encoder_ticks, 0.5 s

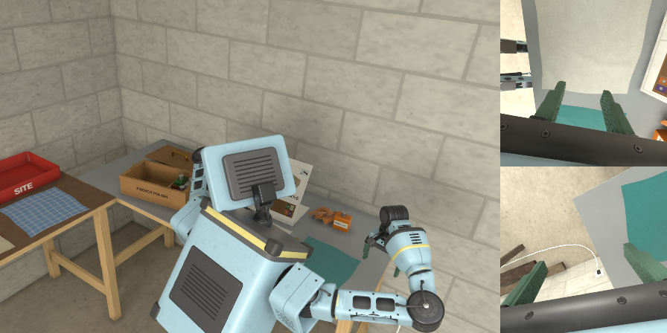R joints 145 66 -81 116 112 -112 55, 410 -330 193, 0 0 -100, 1 100 0, 110. L joints 146 50 -83 127 118 -100 -7, 369 196 171, 0 0 -100, 100 5 0, 51. Torso joints 328. Base. Camera -708 -713 1137, 64 60 -48, 70 -71 6
3695,2798,1124,3368,3322,778,2679,110,3711,2617,1104,3492,3386,908,1972,51,328,0,0,2048

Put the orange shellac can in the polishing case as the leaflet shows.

3696,2797,1124,3369,3323,778,2680,110,3711,2619,1105,3493,3387,908,1972,51,328,6,-35,2048
